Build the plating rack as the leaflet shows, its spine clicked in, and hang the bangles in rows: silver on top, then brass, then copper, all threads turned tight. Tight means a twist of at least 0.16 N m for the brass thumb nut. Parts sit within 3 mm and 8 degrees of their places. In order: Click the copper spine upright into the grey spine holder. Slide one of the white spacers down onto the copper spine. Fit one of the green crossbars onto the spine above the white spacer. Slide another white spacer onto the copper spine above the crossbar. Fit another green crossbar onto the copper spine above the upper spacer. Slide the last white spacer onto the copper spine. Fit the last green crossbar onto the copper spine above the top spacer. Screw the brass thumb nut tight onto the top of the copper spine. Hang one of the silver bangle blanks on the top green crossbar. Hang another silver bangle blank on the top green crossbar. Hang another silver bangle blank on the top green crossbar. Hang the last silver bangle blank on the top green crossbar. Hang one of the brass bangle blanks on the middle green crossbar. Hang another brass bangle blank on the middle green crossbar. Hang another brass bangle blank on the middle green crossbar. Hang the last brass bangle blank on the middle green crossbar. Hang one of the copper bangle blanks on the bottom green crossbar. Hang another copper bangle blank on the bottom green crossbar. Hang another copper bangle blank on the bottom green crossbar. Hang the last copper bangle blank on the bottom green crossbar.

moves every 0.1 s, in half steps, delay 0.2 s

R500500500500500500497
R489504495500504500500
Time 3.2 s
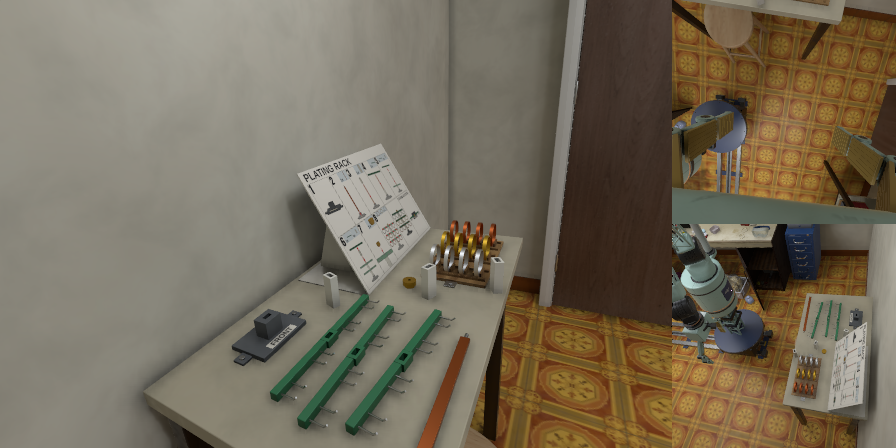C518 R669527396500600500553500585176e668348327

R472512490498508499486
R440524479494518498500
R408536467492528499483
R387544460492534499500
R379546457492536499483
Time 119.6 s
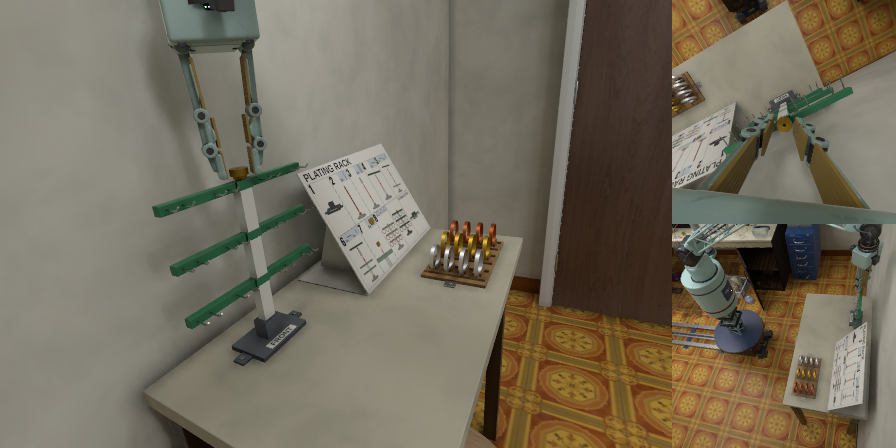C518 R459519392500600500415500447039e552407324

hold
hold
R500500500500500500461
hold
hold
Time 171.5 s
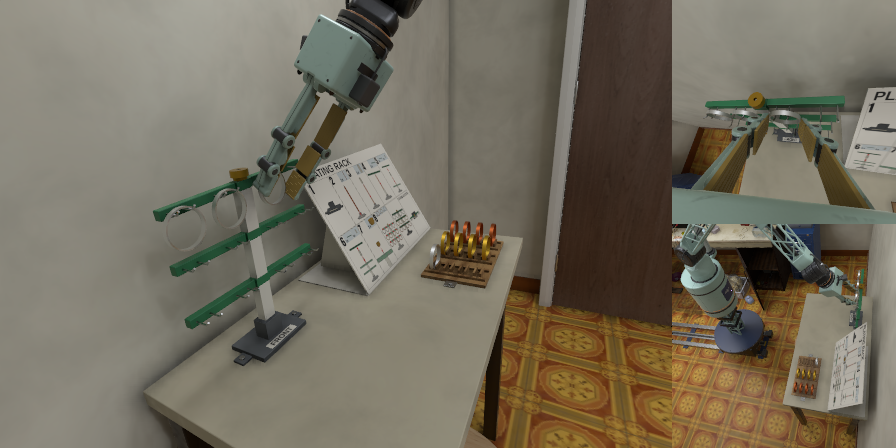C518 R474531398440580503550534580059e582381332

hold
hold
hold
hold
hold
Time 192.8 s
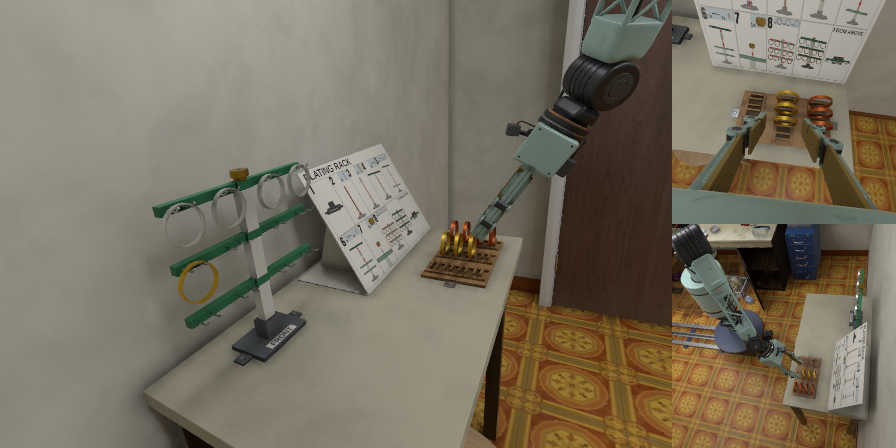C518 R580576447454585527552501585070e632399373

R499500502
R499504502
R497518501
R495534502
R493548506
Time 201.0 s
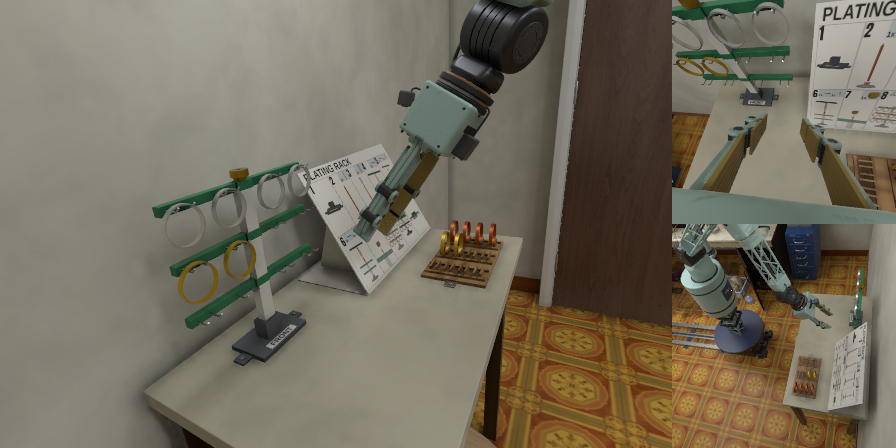C518 R519555408445583514551520583067e597383346

R600532582509502493500
R600534582510502491500
R599536579510502491500
R599540579509502493500
R596542580509502493503
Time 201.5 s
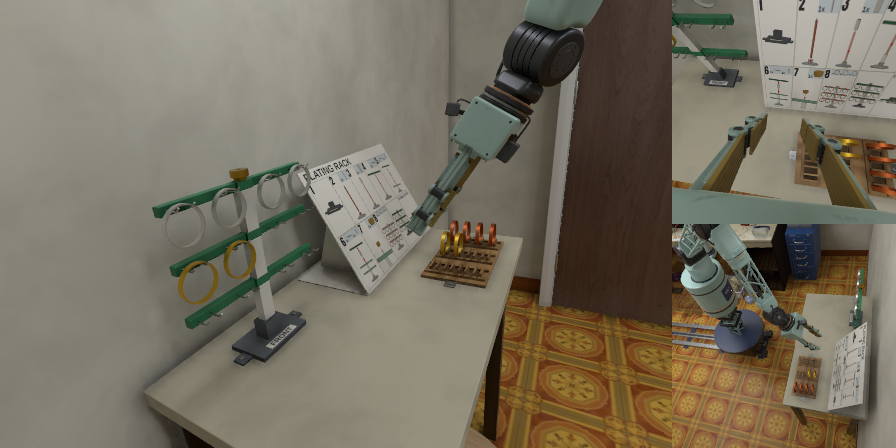C518 R546564429450584520552511585067e612390360

R588540575511502494500
R578536566509502493500
R563528555509504495500
R549522543507504494500
R533514529506502496500
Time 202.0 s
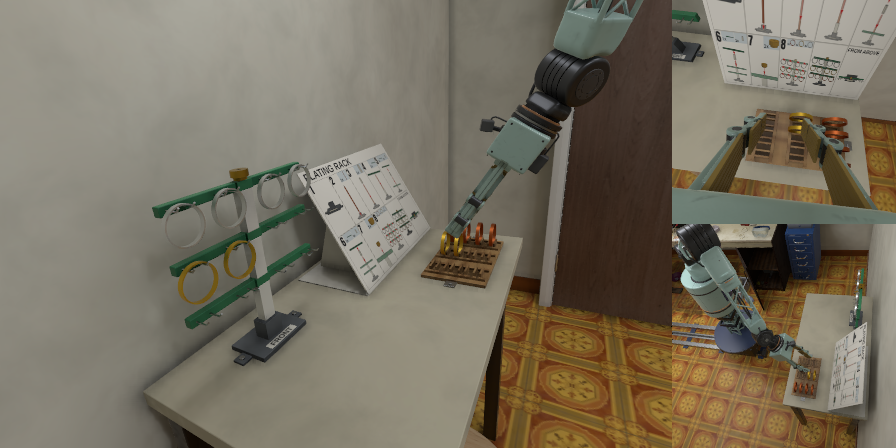C518 R568574447453585525552503585070e625399371

R518508519
R508504508
hold
hold
hold
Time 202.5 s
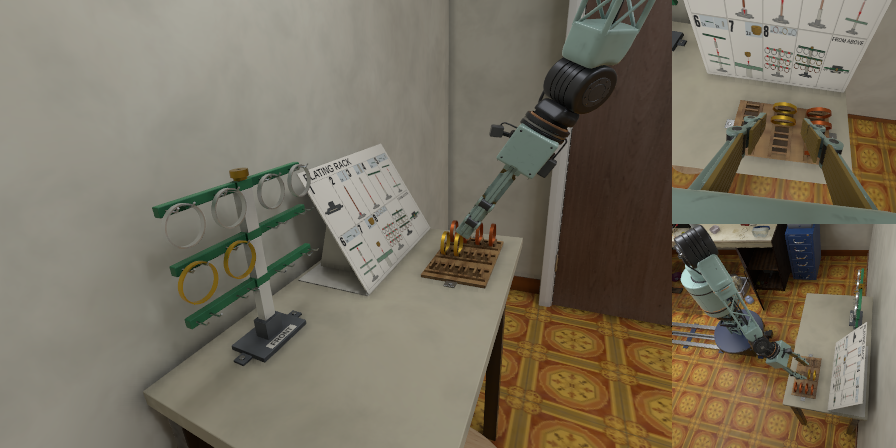C518 R573576452454585527552501585070e628401374

R497518501
R494536504
R493552506
R494550504
R495540502
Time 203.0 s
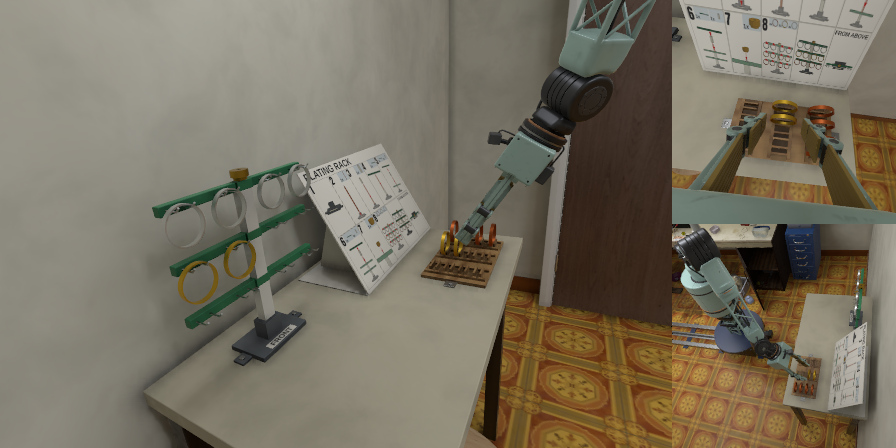C518 R572583452455585527553501585070e626406376

R494526504
R497512501
hold
hold
R502498501500500500460
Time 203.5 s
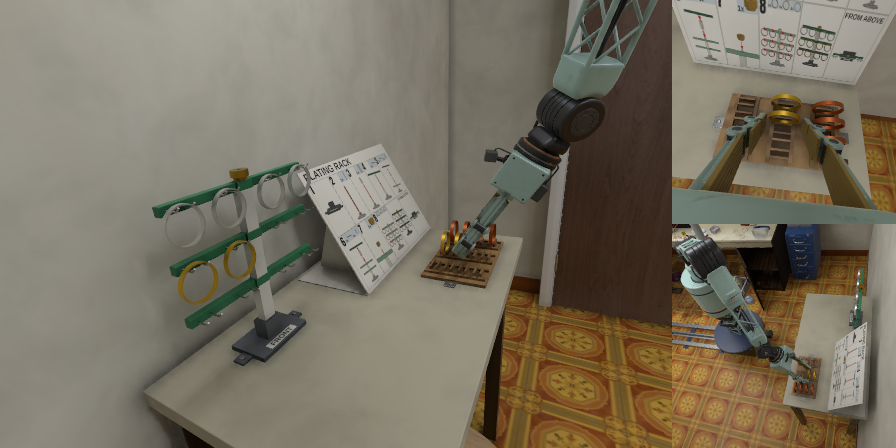C518 R571589453455585528553500585070e625412379

R500500500500500500460
R500500500500500500460
R500500500500500500460
R500500500500500500490
R500500500500500500490
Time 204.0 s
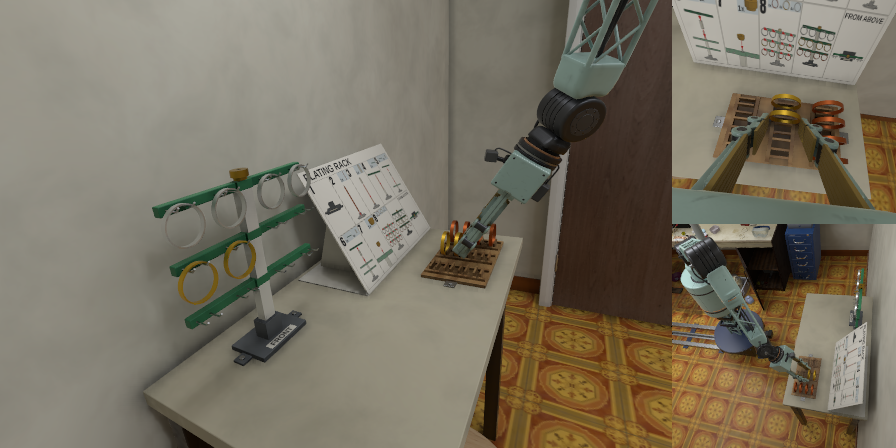C518 R572589453455585528553500585059e625412379

R500500500500500500490
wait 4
R499480502
R497456501
R495426496
R487412490498500499500
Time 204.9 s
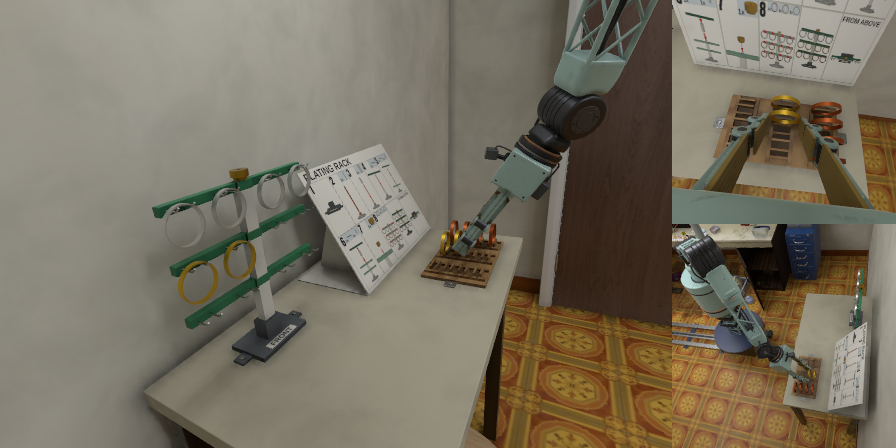C518 R571585453454584528553500585059e625408377

R463418474496500500500
R435438455492500503500
R407460438489500504500
R390470427489498506500
R383474424488498508500
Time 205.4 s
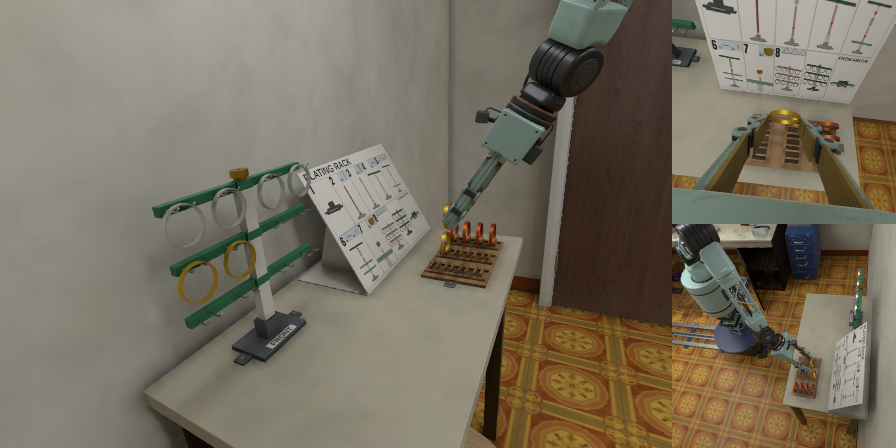C518 R558566444453585525554504584059e619393365

R384476424487498510500
R385474423487498510500
R383474422487498510500
R383474422487498510500
R384476424487498510500
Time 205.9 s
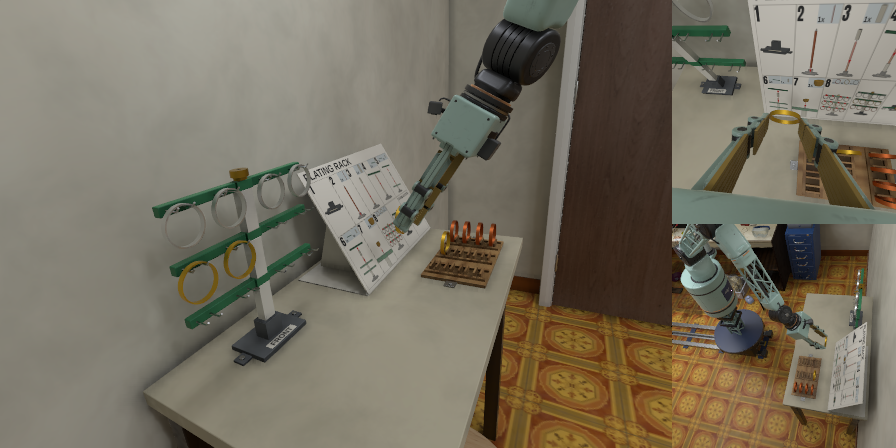C518 R527559424448584517553516583059e602389354

R384476424487498510500
R386474425489498511500
R393474430490498509500
R403478437490498509500
R420484448491498507500
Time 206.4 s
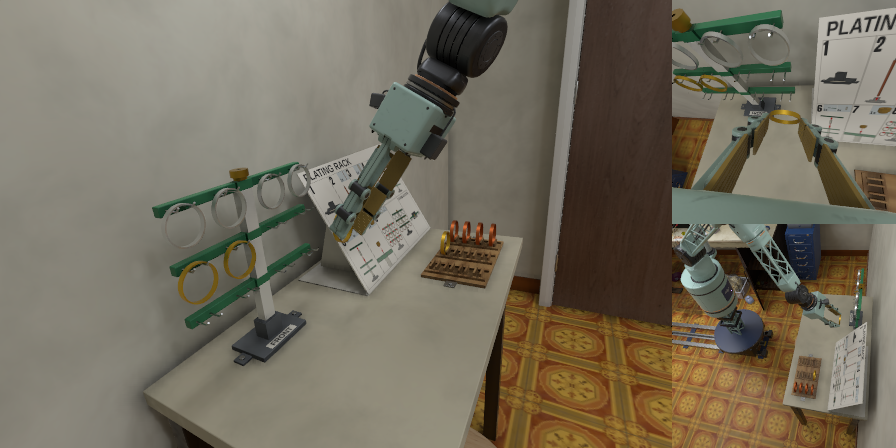C518 R497552404443582508551527581059e587387342

R437486460492500508500
R457488473
R474494485498500506500
hold
R498500499
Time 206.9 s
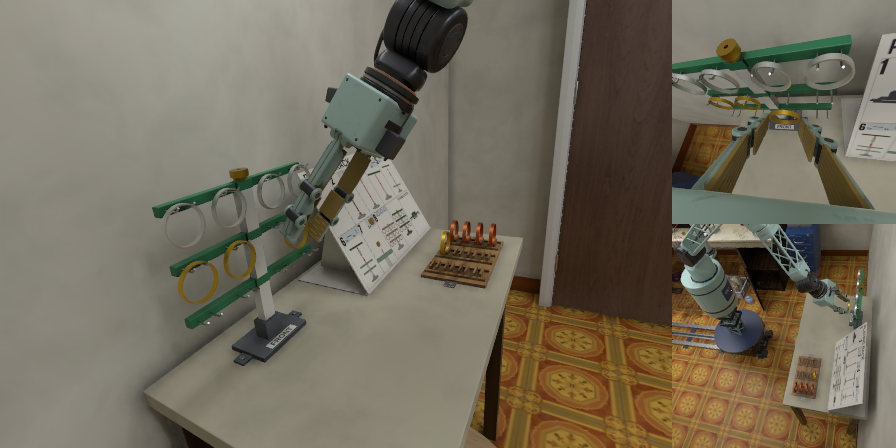C518 R482549393440580504550534580059e580387337

R500500500
hold
R497500501
R491500507
R482502512
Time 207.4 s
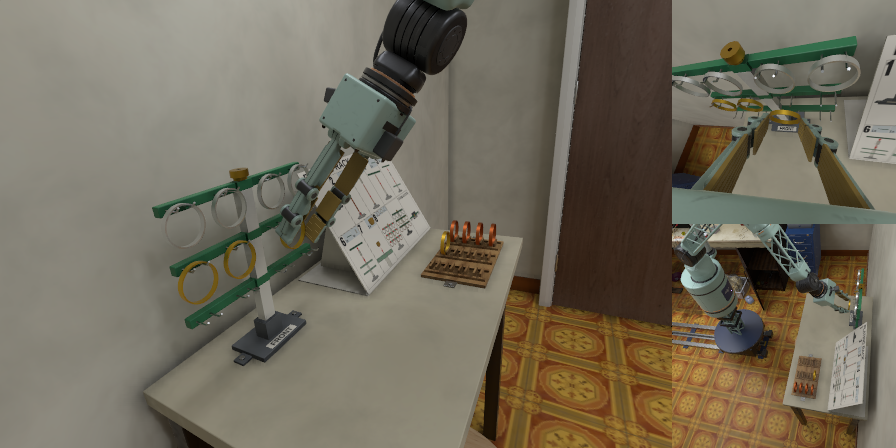C518 R481549394439579504550534580059e580388337

R473506517
R471508516
R477510514
R485512511
R491514507
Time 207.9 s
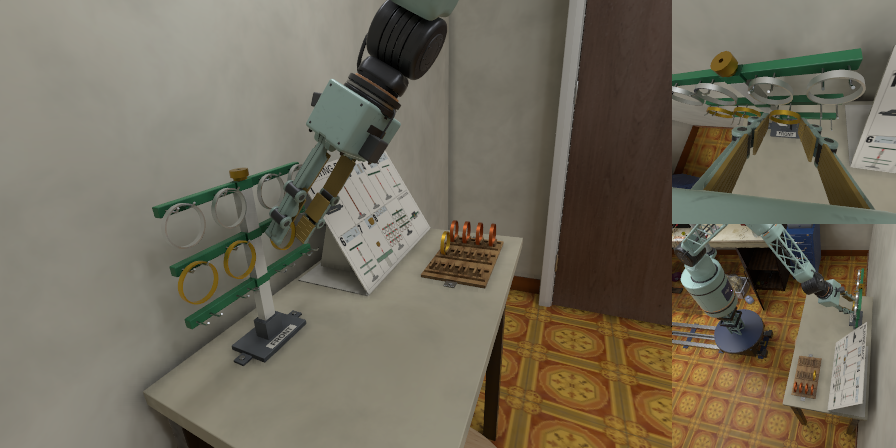C518 R475551397440580503550534580059e577392339

R494512504500500500510
R499506502500500500508
hold
hold
hold
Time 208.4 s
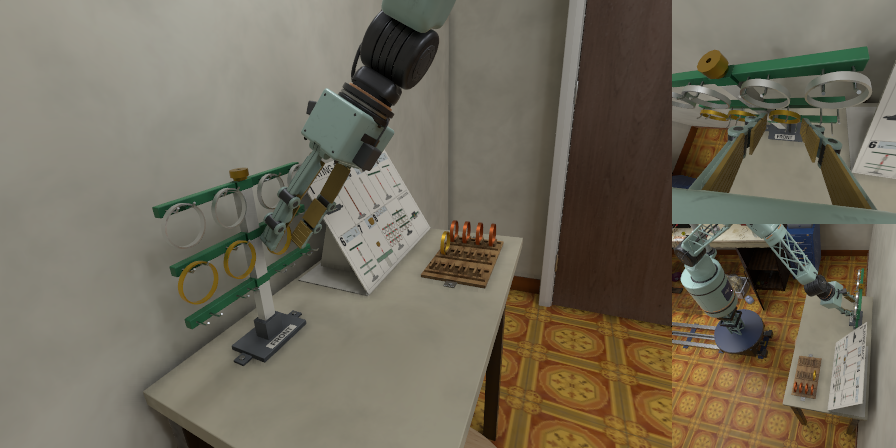C518 R474553398440580503550534580067e576395340

hold
R515496489
R533494479
R554488475
R568492479501500498500
R582494507503498497500
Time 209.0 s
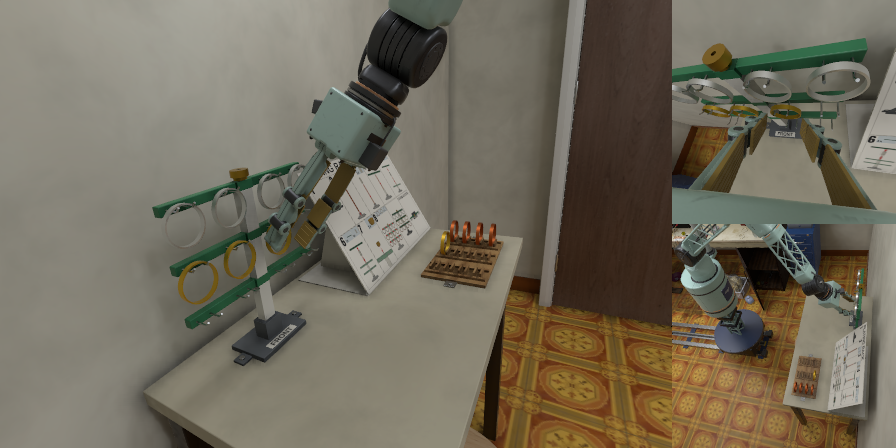C518 R481552395440580504550534580067e579390338

R594500540507498494500
R603508570508500492500
R605510580508500492500
R606514587508500491500
R604518588510500491500
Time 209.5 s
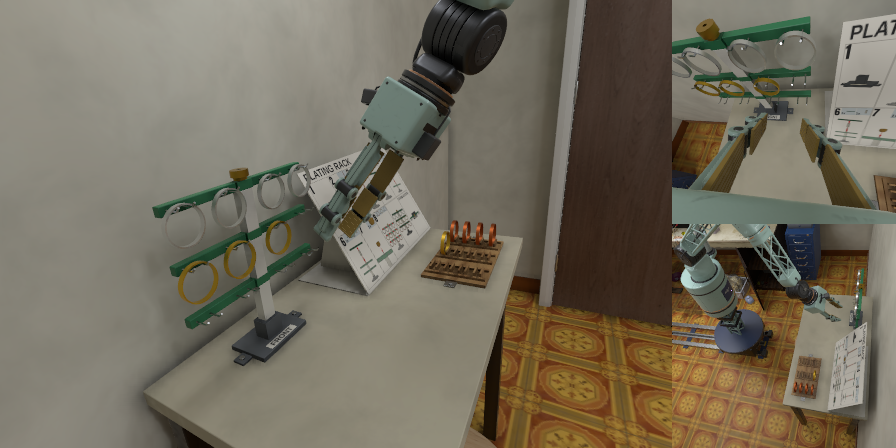C518 R503552404442581509551528582067e592385344

R602524587510500491500
R603530585510500491503
R602536583513502490503
R601540580513502490503
R600546582513502490500
